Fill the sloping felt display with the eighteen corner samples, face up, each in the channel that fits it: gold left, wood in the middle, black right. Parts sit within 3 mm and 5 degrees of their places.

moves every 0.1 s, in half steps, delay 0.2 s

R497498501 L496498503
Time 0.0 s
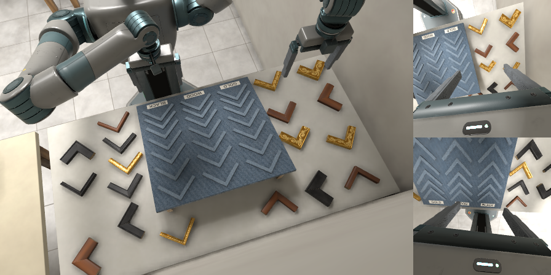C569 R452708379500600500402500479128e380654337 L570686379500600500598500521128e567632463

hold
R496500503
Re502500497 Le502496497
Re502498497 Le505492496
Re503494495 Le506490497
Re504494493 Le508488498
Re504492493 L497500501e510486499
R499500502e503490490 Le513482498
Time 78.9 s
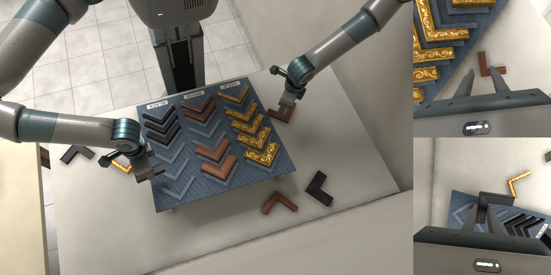C569 R446730311503599488452512587028e363637323 L568758381500600500543500590047e627647424

R544526592492448504500 L499516502
R544530592492448504500
R544534589491450506500
R544544589491450506500
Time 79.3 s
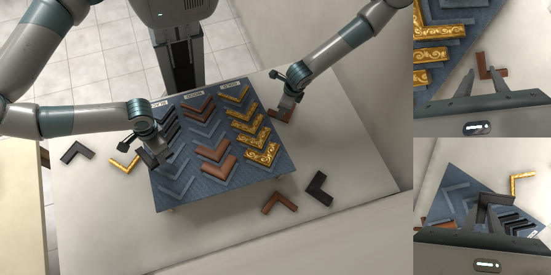C569 R453734325505599484430515570028e371641319 L568762381500600500543500590047e627650423

R540552584491452506500e585550480
R531558562494464506500e569548486
R520558535496478502500e549542494
R508544513
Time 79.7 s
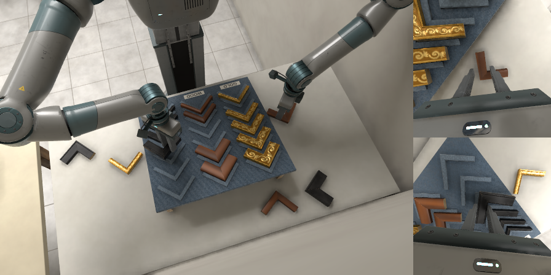C569 R459742337506598481414515549028e383648316 L568762381500600500543500590047e627650423

hold
hold
hold
hold
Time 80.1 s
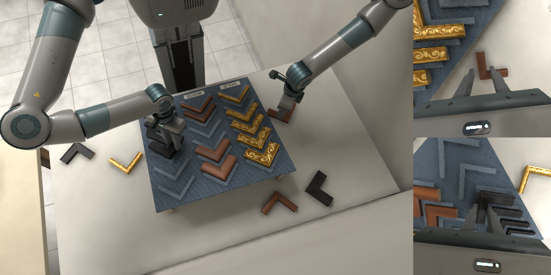C569 R461747339506598480412515545028e386652316 L568762381500600500543500590047e627650423

hold
hold
hold
R496500502 L496498499
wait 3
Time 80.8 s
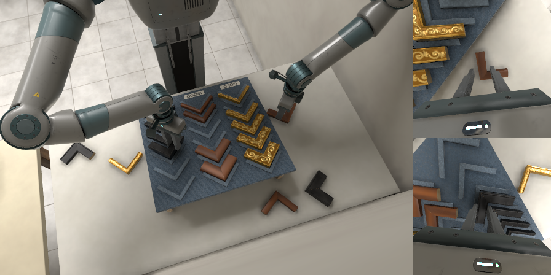C569 R461748339506598480412515545028e386652316 L568762381500600500543500590047e627650423

hold
R497504501496500502500 L497520505
R497510501496502502500 L498538506501502498500
R498516499496502502500 L498550506
R499518497 L499546504
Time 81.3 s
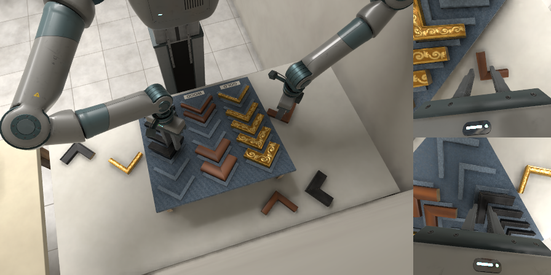C569 R460748339506598480412514545028e386652316 L568765381500600500543500590047e626651422

L498530503500500500500
R498508499
hold
R497502501499500502510 L497500501500500500460
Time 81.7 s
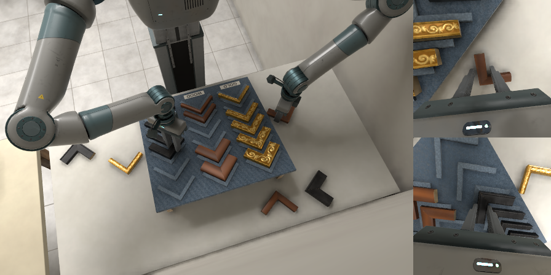C569 R461751338505598479412514546028e387654316 L568771382500600500544499590047e625655421

R497502501499500502505 L497498501500500500460
L497498501500500500460
L499498502500500500490
R498494503 L499494502500500500490
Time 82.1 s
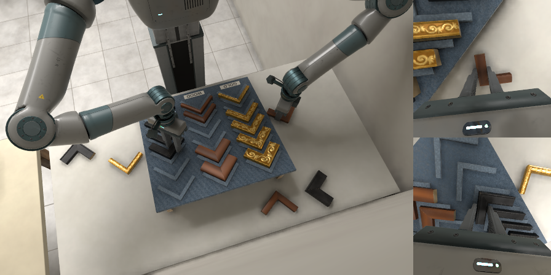C569 R461751338505598479412514546033e387655316 L568771382500600500544499590028e625655421

R496482507 L499470502500500500490
R493464507 L499438502e511462509
R482448502501500498500 L497400501
R467436495504502501500 L494374501
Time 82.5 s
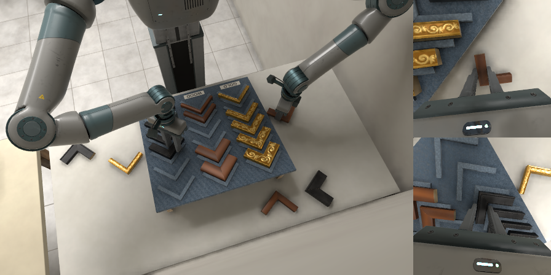C569 R460749339504598479412514546033e387653316 L568768382500600500544500590028e626653422

R444438487507502500500 L477364494498500499500
R424448481511504502504 L455366484e502440482
R409466478513504502500 L423388471497502498500e484456434
R402480473513504502500e386452542 L395412459495502497500e462472388
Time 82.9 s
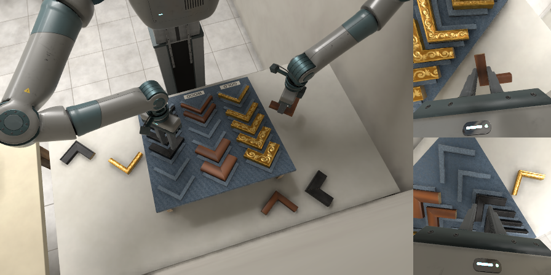C569 R454740337504598481413513547036e378645317 L566748381500600499544501590028e628644425

R398494473515504503500 L375440450492502497500e444492361
R399504471515504503500 L364460445491502496500e426508345
R401516472515504503500 L357474443489502498500e411518342
R403526476512504503500 L356484445489502498500e398520343
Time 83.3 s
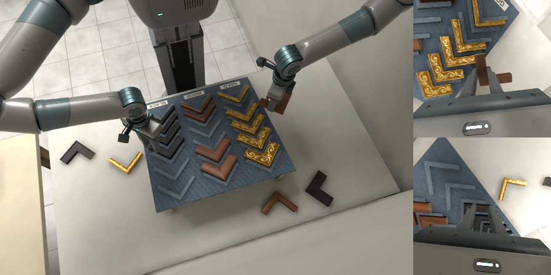C569 R439738332503599489413508549037e360639324 L549737373502600496544503590028e621640406

R407538477512504503500 L356492445489502498500e388524351
R413550478511502502500 L356500445488502497500e378528358
R426564482511502502500 L356506445488502497500e370534370
R441574484508502503500 L358510443488502497500e364536383
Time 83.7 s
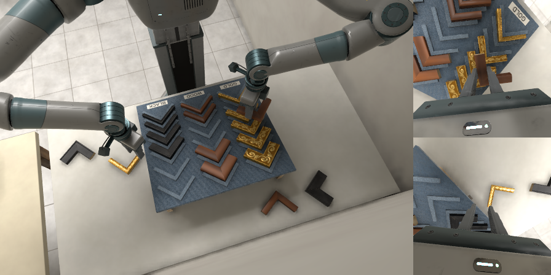C569 R424743328501600496414503551037e347638332 L527735364504600491545506589028e604644382

R458578491 L358516443489502498500e358536396
R474576495 L360520443488502499500e360536411
R488564499 L365530446488502499500
R496550502500500500500 L378538452488502499500
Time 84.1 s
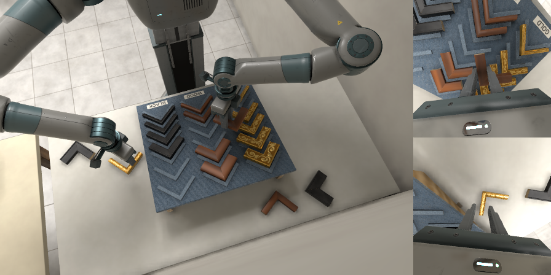C569 R416755326500600500415500552037e345643334 L505738355506599485546510588028e583649364

R499530504 L412548463
R501514503 L449552476
L480540487
L495524497
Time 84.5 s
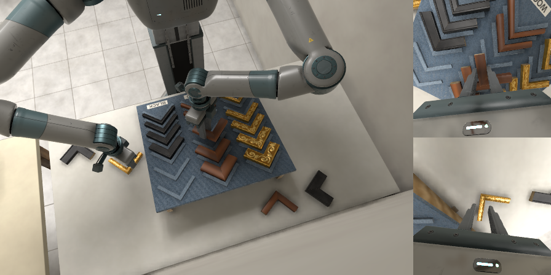C569 R415762326500600500415500552037e346646334 L489745348507598481547514587028e566656357

hold
hold
hold
hold
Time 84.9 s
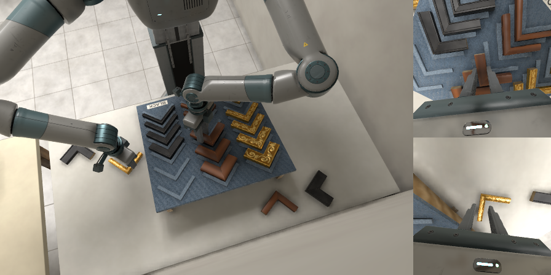C569 R416762326500600500415500552037e346646334 L488748347506598480547515587028e565659357

hold
R503498502
R505496503 L505498503
hold
hold
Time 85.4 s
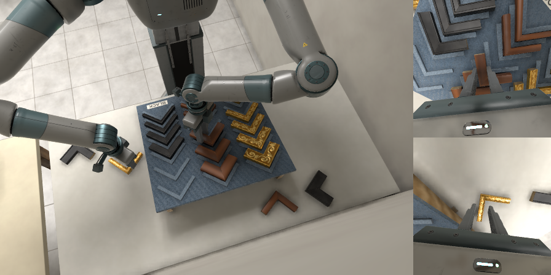C569 R416762326500600500415500552037e346646334 L488748347506598480547515587028e565659357

L502498504
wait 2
R502520501 L502504501
R502540501 L501512498
R502552504 L502518497
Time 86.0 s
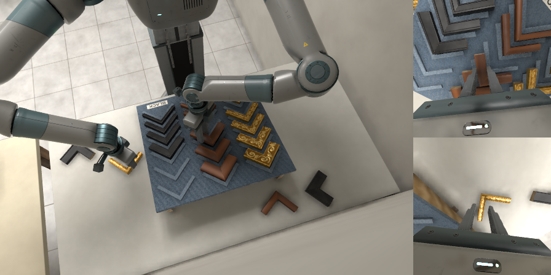C569 R416762326500600500415500552037e346647334 L488748348506598480547515587028e566659357

R501546503 L502518497
R501530503 L503512499
L502506501
hold
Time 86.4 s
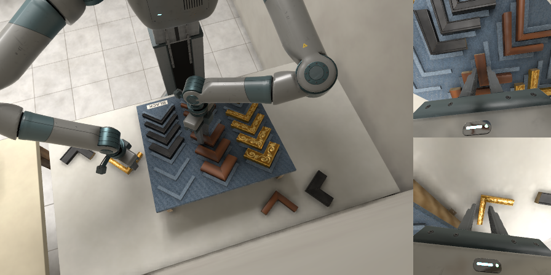C569 R416769326500600500415500552037e349651333 L488750347506598481547514587028e565661358

R501500503500500500463 L502500501498500499510
L502498501498500499505
hold
hold
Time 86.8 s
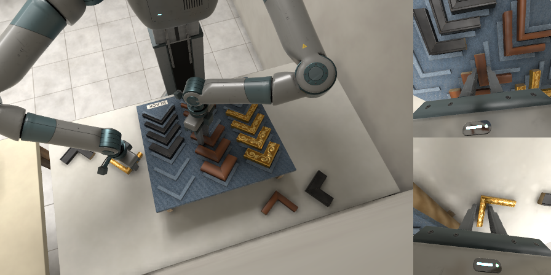C569 R416771326500600500415500552018e349652333 L488751347506598480547515587037e565661358

R501494503 L501494503
R502470501 L502476504
R503440502 L508452506502498501500
R503402502e478446507 L533430498502488504500
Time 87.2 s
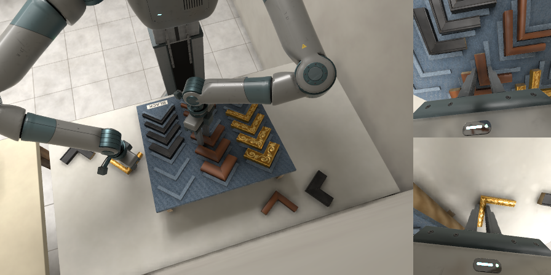C569 R416770326500600500415500552018e348651333 L488750347507598480547515587033e565660358

R506378506e474432509 L561420488501478506500
R518366512e485432504 L589422475503468507500
R539370524499500502500e500438493 L608432468503464509524
R569394541497500501500e533458472 L618444463503460509500
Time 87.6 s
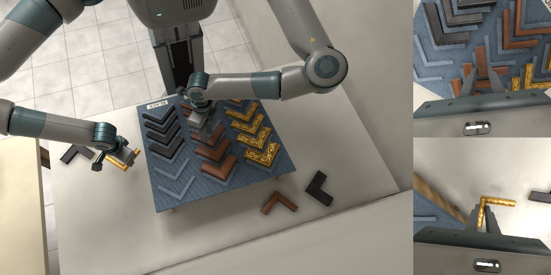C569 R417754326501600500415501552018e344642335 L495740345506598481539515591033e573653360

R596420554496498499500 L622452461503458509500
R615446565496498499500 L625460461504456508500e600460567
R626464570494498498500 L628464460504454508500
R629478574494498498500 L629472459504454508500
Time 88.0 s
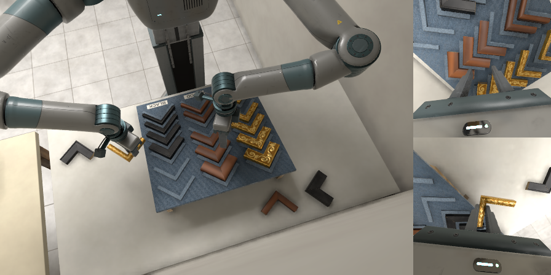C569 R429739333501600498415502552018e352637329 L513732339505599485518514597057e590646369

R632486576492498497500e658526430 L629474459504454508500
R634492577e668528436 L630480460504454508500
R635494576493498496500e679530449 L630484460504454508500
R634500577494498498500 L630490460503452507500
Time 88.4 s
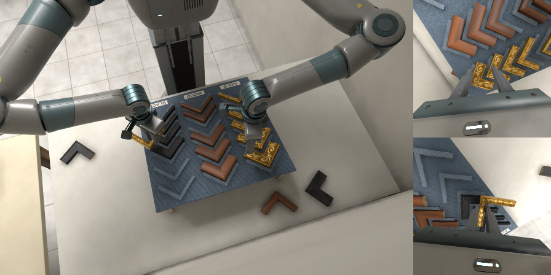C569 R449737344501600494414504551018e375641318 L533728332504599489493512599057e603642380

R632502576492496497500 L630494460504452505500
R632506576 L630500460504452505500
R633506574493496496500 L629506458504454505500
R630510575493498496500e677538512 L626512459504454505500
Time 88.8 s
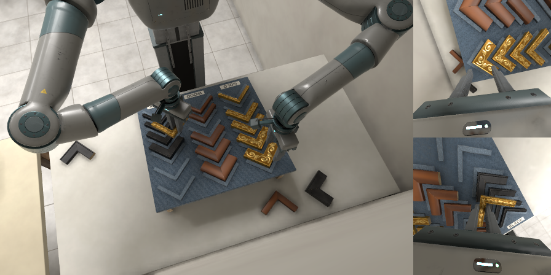C569 R469737355502600490413506550018e403647313 L553727325503600492467508594057e611641389

R630512575493498496500e674536525 L626520459505454503500
R630514575492498497500 L625530461505454503500
R630516575 L622538461505456503500
R629518574492498497500 L617550462504458501500
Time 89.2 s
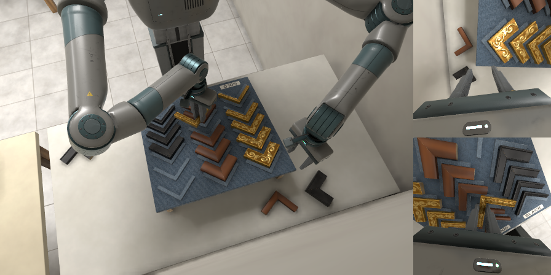C569 R490739366503599487413509548018e431653315 L573730319501600496445504583057e614643394

R629518574493498496500 L608564464504460501500
R626522574493496496500 L596580468504464501500
R624526573493498496500 L581594472503470499500
R621532571493498496500 L561606481501478498500
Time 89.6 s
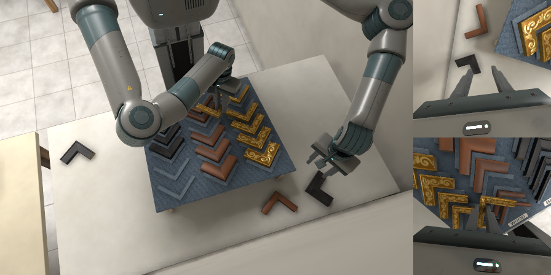C569 R510742377504599483413511547018e455659325 L591739313500600499428500569057e612648393

R611538564493498496500 L539610488501484498500e463558473
R583546546 L521598494
R549548523 L507578497
R522538507 L500548500
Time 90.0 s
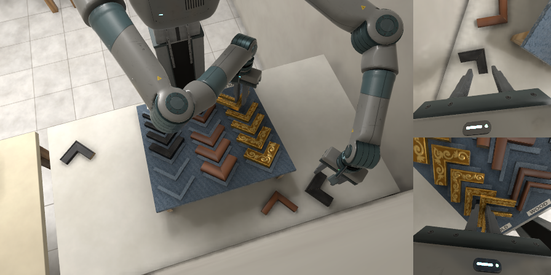C569 R528748387505598480412514546018e472664337 L600756310499600501421499561057e608657389

R504522501 L496524499
hold
hold
L499498502498500499500
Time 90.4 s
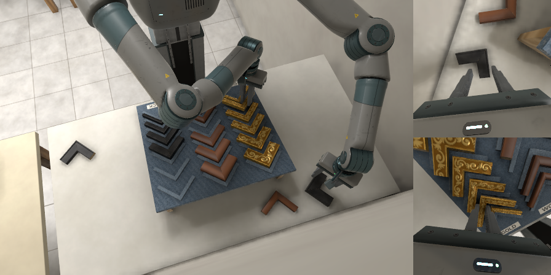C569 R531753388506598480412515546018e474667339 L600762310500600501421499561057e606660388

hold
hold
hold
hold
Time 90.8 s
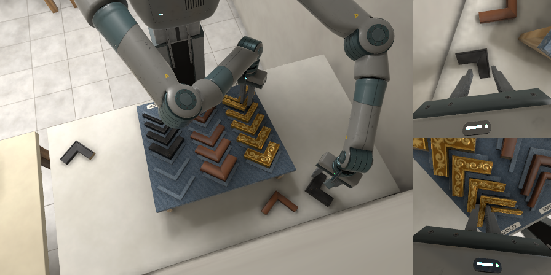C569 R531753388506598480412515546018e474667339 L600762310500600500421500561057e606660388

R494498501 L496496502
L494494501
R493498500
L494496501
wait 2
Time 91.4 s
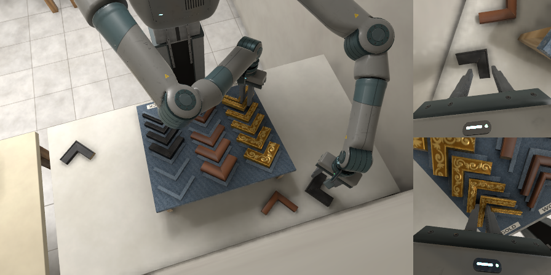C569 R531753388506598480412515546018e473667339 L600762309500600500421500561057e606660388

hold
L496502507
R499500502 L493508510
R497504501499500502500 L493522510
R497510501 L496534507
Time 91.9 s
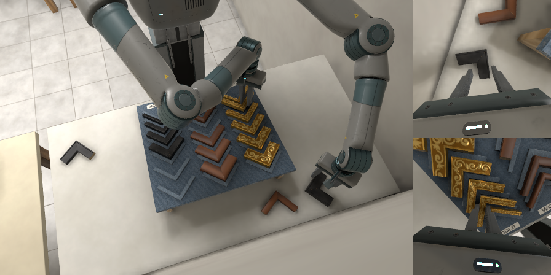C569 R531753388506598480412515546018e473667339 L599762310500600500421500561057e606660388

R498516499 L498542503
R498518499 L498540503
L496528502
hold
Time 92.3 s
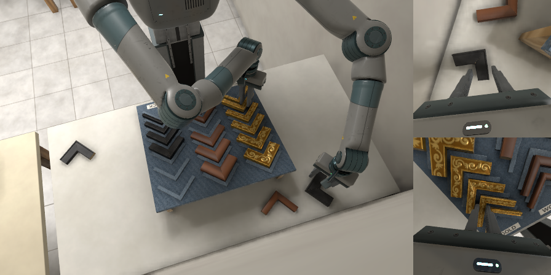C569 R531755387505598480412514546018e474668339 L599768311500600500421500561057e604664388

hold
R497500501500500500510 L499498502500500500460
R497500501500500500505 L499498502500500500460
L499498502500500500460
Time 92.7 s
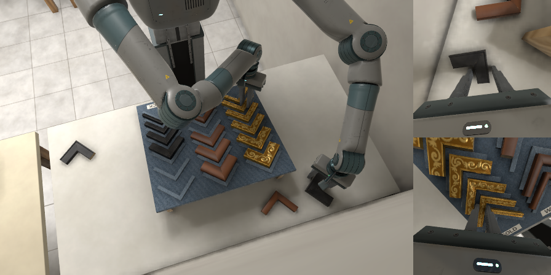C569 R531756387506598480412514545018e473669339 L599771311500600500421500561055e603665387

hold
R497494501 L496494502
R491472499 L496472502
R481450492 L496444502
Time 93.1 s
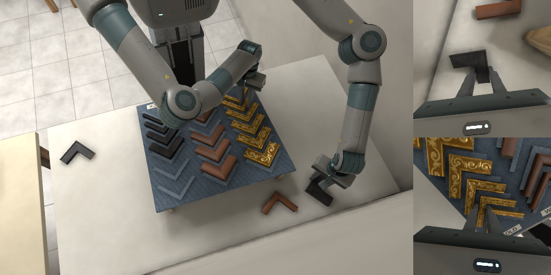C569 R531757387505598480412514545023e473669339 L599771310500600500421500561038e603665387

R452438471502500501500 L492410502500498500500
R421440445503500499500 L483386501499496502500
R395450423504500501500 L471372500499492502500
R381464411504502501529 L458368498500486500500
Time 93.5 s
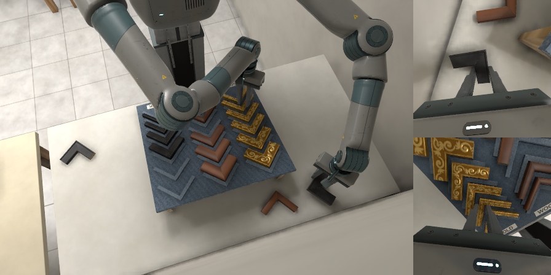C569 R526749384505598480412514545023e469664334 L598760311500600500420500560038e607659389

R375474409504502501500 L442372500498482499500
R373482413503502502500 L428380500498476499500
R370486418505502503500 L413390500497470501500
R366490423505502503500e343462448 L402402499497466501500e490452479
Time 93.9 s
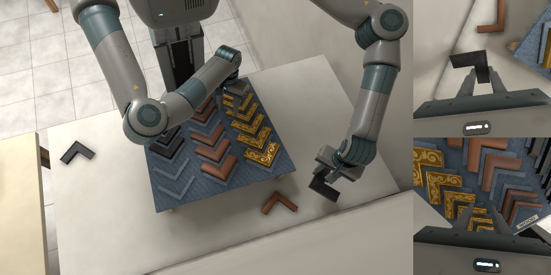C569 R507744370506598483412513546052e448658321 L591741310501600498415501553038e611649391

R362492425505502503500 L390416499497462501500
R360496428 L380428497496460499500
R358496432504502501500 L372440497494456501500
R355500437504502501500 L368450496494456501500
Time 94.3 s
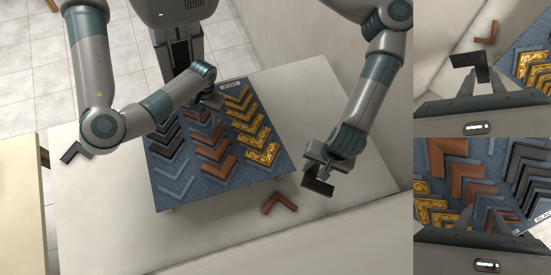C569 R487743358504599485413511547052e423652314 L575727309501600497407502536038e610642388

R354500441506502502500e319462504 L367460498494454501500
R352502444505502503500e323462516 L364468495494454501500
R353502450505502503500e322462528 L362476497493452503500
R350504455e321464541 L362484497493452503500
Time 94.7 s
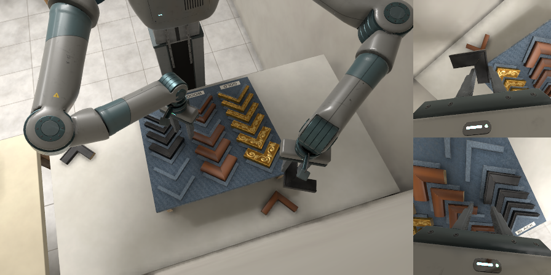C569 R465743348504599488413509548052e395648314 L555721308502600494401503512038e604640381

R349504459504502501500e322466557 L362490497493452503500
R347506465503502502500e326466566 L365496497493454503500
R347508470505502503500e326482584 L365502497493454503500
R346510474505502503500e327494601 L365504497492454504500
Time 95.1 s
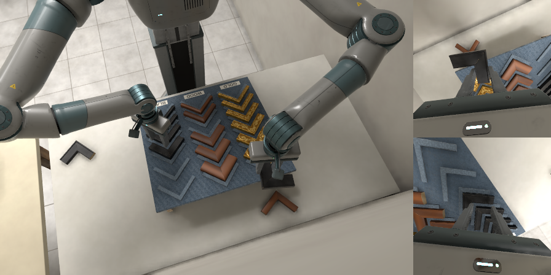C569 R442744340503599490413508549052e367642321 L534719307503600491401502487038e594640371

R347510480505502503500 L365508497492452504500
R345510483503502502500e347500624 L364512498492452504500
R346512489503502502500e361496629 L365516497492452504500
R344512492503502502500e374496635 L367518498492454504500
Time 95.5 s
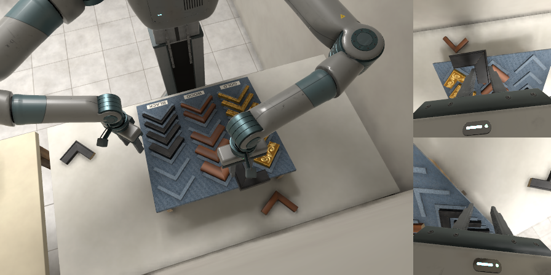C569 R418746336502600493414505550052e341641338 L513720306504599488407499462038e581643362

R345514498505502503500e391490631 L368522496491454506500
R347516502e404494633 L367524498491454506500
R347516506505502503500e416496634 L368528496491452506500
R346518510503502502500e428494630 L367532498491454506500
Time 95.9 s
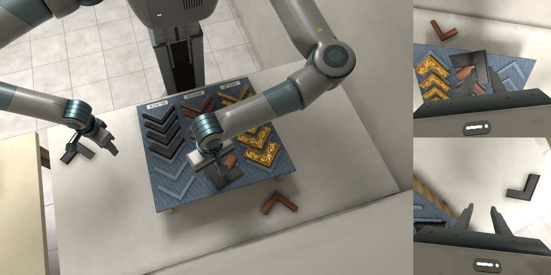C569 R394748335501600496414503551052e322640359 L492724305505599486420495440038e564647354

R344520514503502502500 L370536497491454506500
R346524518503502502500 L371540498490456508500
R352530519503502502500 L379544498490458508500
R366536521503502502500 L391548497491462506500
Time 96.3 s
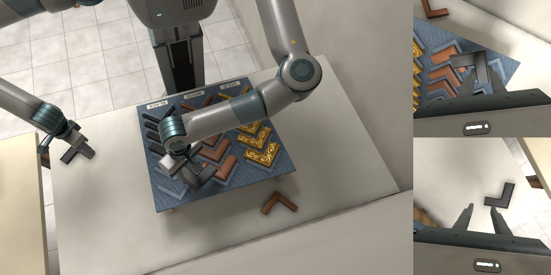C569 R370752336501600498415502552052e311639379 L472729305506598483437490423038e546653350

R401546518 L425552498492472504500
R439550512 L457552496
R474540507 L486538496
R493522503
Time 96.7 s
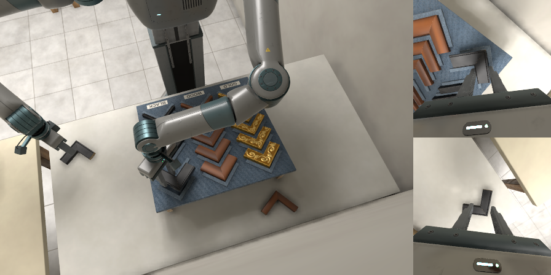C569 R352759339500600500415501553052e308638388 L457737304507598480452486414038e532660350

L502506501
L501500503500500500500
R499498504500500500500 L499498504
hold
